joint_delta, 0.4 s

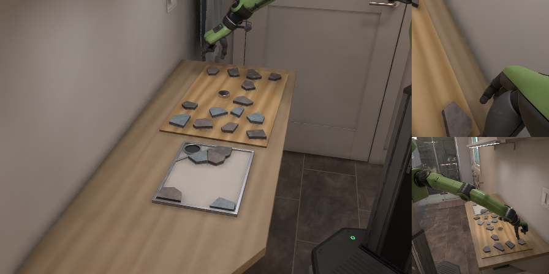R joints -53 79 37 30 90, 172 -807 73, -8 -19 -98, 92 -38 0, 39, tips 15 9 124, 15 84 126, 6 43 74, -10 40 66. Torso joints 773. Base. Camera 1243 466 732, -54 -66 -53, -78 63 1

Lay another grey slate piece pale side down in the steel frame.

R500499503497499499t500500500i500500500m500500499r500500500 T459 B500500500
